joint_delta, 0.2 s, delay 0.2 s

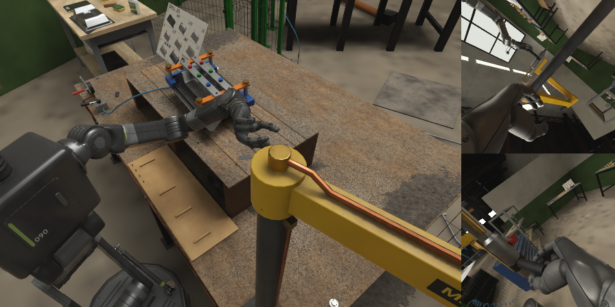R joints 95 62 -75 118 -144 63 -37, 566 -224 563, 73 61 -30, 64 -77 0, 27, tips 15 24 124, 21 66 126, 4 66 126, -12 67 122, -28 69 109. L joints 17 58 20 96 132 -53 -151, 501 421 556, 96 -13 25, 13 99 0, 35, tips 15 -22 125, 24 -72 126, 6 -72 126, -10 -40 66, -22 -39 60. Torso joints 380. Base. Camera 707 -113 1090, -36 59 -73, 88 48 -5

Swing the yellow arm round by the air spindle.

R500499500501500500500494t500507500i500500500m500499499r500492500l500491500 L500500500500500500500499t500500500i500500500m500500500r500500500l500500500 B500500500
